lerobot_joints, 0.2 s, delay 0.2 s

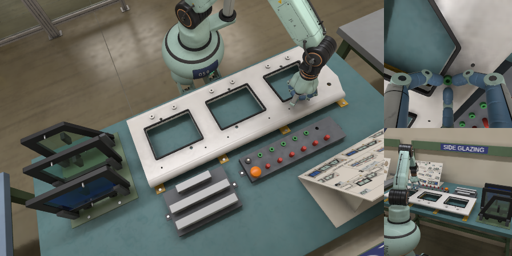R joints -22 27 95 -5 49 26, 465 195 56, 0 0 -100, 100 -3 0, 17, tips 0 -17 132, 14 8 132, -15 8 132. Torso joints 232. Base. Camera 809 -328 866, -46 11 -88, 43 90 -11
{"j1.pos": -22.1, "j2.pos": 27.4, "j3.pos": 95.2, "j4.pos": -4.7, "j5.pos": 48.6, "j6.pos": 26.4, "grip.pos": 12, "thumb_x.pos": 0.0, "thumb_y.pos": -17.1, "thumb_z.pos": 131.6, "index_x.pos": 14.1, "index_y.pos": 7.7, "index_z.pos": 131.6, "middle_x.pos": -14.5, "middle_y.pos": 8.4, "middle_z.pos": 131.7, "t1.pos": 232.2, "forward.pos": 0.0, "left.pos": 0.0, "turn_left.pos": 0.0}

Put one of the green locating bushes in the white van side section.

{"j1.pos": -22.0, "j2.pos": 26.8, "j3.pos": 94.3, "j4.pos": -4.6, "j5.pos": 50.1, "j6.pos": 26.1, "grip.pos": 18, "thumb_x.pos": 0.0, "thumb_y.pos": -23.6, "thumb_z.pos": 132.9, "index_x.pos": 19.3, "index_y.pos": 10.9, "index_z.pos": 132.4, "middle_x.pos": -19.3, "middle_y.pos": 11.1, "middle_z.pos": 132.4, "t1.pos": 232.2, "forward.pos": 0.0, "left.pos": 0.0, "turn_left.pos": 0.0}
